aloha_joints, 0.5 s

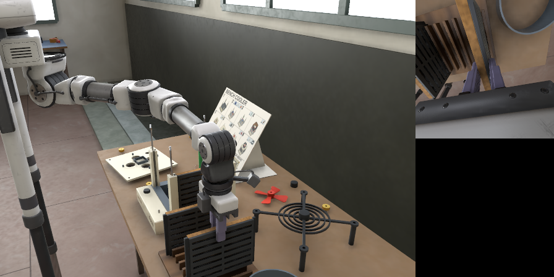R joints 42 91 97 46 84 86 -87, 539 -623 177, 0 0 -100, 0 -100 0, 17. Torso joints 687. Base. Camera 231 -1260 725, 38 84 -40, 91 -42 -2
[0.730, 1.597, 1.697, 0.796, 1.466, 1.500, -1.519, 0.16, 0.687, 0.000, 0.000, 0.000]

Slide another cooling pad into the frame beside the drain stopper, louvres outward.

[0.523, 1.729, 1.599, 1.145, 1.416, 1.616, -1.544, 0.07, 0.691, 0.000, 0.000, 0.000]
